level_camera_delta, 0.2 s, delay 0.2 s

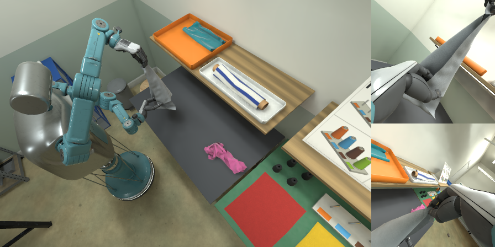R -278 555 669, 25 96 -12, 87 -28 -41, 0, tips 14 49 121, 22 54 125, 4 52 124. L -256 798 618, 96 7 28, 28 0 -96, 10, tips 16 -35 124, 21 -61 125, 4 -61 125. Base. Camera 1073, -11 86 50, 99 13 0

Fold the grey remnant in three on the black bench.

R500500500t506523486i497479489m501491495 L497500505500500500490t500495501i500505500m500507500 B500500500
